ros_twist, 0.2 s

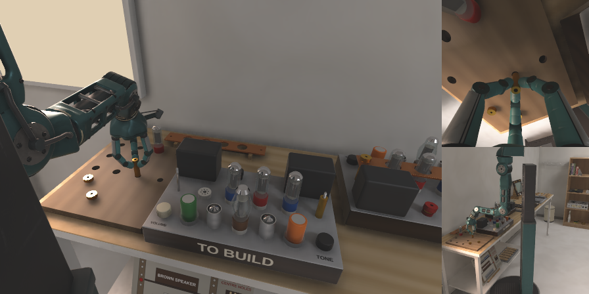R 395 -106 69, 0 0 -100, -100 -3 0, 11, tips 0 -13 152, 13 7 152, -12 7 152. Base. Camera -251 -203 497, 83 -19 -52, -21 -98 2

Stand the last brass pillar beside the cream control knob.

twist: {linear: {x: -0.063, y: -0.053, z: 0.154}, angular: {x: 0.00, y: 0.00, z: 0.13}}
gripper: {position: 0.000}
thumb: {thumb_x: 0.000, thumb_y: 0.005, thumb_z: -0.002}
index: {index_x: -0.007, index_y: -0.004, index_z: -0.003}
middle: {middle_x: 0.008, middle_y: -0.004, middle_z: -0.003}
cmd_vel: {linear: {x: 0.000, y: 0.000}, angular: {z: 0.00}}
